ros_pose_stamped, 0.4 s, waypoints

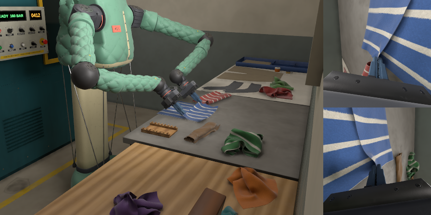R 657 -117 829, 74 5 -67, 67 4 74, 2. L 652 123 830, 74 11 -67, -67 -4 -74, 2. Base. Camera 1350 -1549 1393, -47 82 -32, 86 51 2
right_pose: {position: {x: 0.6567, y: -0.1171, z: 0.8289}, orientation: {x: 0.628, y: 0.663, z: 0.297, w: 0.278}}
right_gripper: {position: 0.0019}
left_pose: {position: {x: 0.6518, y: 0.1225, z: 0.8296}, orientation: {x: -0.674, y: 0.616, z: -0.255, w: 0.317}}
left_gripper: {position: 0.0019}
base: {forward: 0.0000, left: 0.0000, turn_left: 0.000}

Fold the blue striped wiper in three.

right_pose: {position: {x: 0.6566, y: -0.1170, z: 0.8293}, orientation: {x: 0.628, y: 0.664, z: 0.297, w: 0.278}}
right_gripper: {position: 0.0169}
left_pose: {position: {x: 0.6518, y: 0.1226, z: 0.8293}, orientation: {x: -0.674, y: 0.617, z: -0.255, w: 0.317}}
left_gripper: {position: 0.0118}
